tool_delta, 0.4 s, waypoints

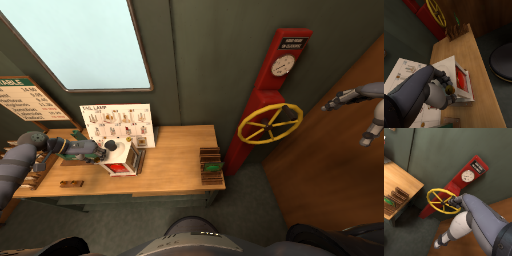R 387 238 220, 0 100 0, -5 0 100, 96, tips 15 -12 123, 21 106 124, 4 106 125, -13 107 122, -28 104 102. L -462 576 286, -1 100 0, -91 -1 -41, 23, tips 18 -27 124, 23 -64 125, 6 -65 125, -10 -40 63, -21 -39 56. Base. Camera 770, 0 76 65, 100 0 0

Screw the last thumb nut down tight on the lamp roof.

R500498499500500500500t500500500i500500500 L502501500500500400501t500500500i500499500m500499500r500500500l501500500 B500500500
